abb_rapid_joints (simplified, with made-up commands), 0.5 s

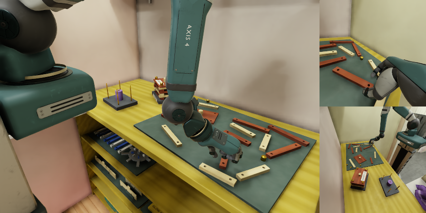R joints 52 55 129 -48 37, 368 -343 45, 42 6 -91, 16 -99 1, 23, tips 15 20 124, 16 73 125, 6 43 74. Torso joints 756. Base. Camera -106 -461 424, 72 55 -42, 60 -80 -1
MoveAbsJ [52.2,55.1,129.2,-48.4,37.2], v10, fine, tool0;
g_MoveTo 22.9;
Set_thumb [15.1,20.2,124.2];
Set_index [15.5,73.2,125.2];
Set_middle [6.3,43.1,74.3];
Set_torso [755.9];
Set_base [0.0,0.0,0.0];

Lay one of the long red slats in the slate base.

MoveAbsJ [52.1,58.4,127.7,-50.2,37.3], v40, fine, tool0;
g_MoveTo 12.7;
Set_thumb [15.3,28.0,124.2];
Set_index [15.6,66.3,125.3];
Set_middle [6.3,43.3,73.7];
Set_base [-0.2,0.0,0.0];
